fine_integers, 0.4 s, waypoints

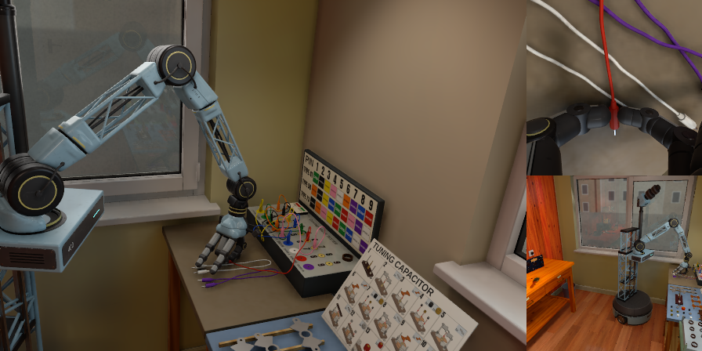R 576 297 766, -10 -14 -98, -58 -80 17, 7, tips 0 -16 157, 30 122 160, 0 14 160, -30 125 157. Base. Camera 608 -1118 1631, 4 93 -35, 100 -2 8
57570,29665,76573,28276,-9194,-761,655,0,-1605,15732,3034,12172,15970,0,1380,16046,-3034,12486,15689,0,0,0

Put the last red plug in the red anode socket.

57383,29511,76696,28290,-9165,-779,0,0,-1401,15623,3034,12048,16092,0,746,15752,-3034,12085,15989,-1,1,5
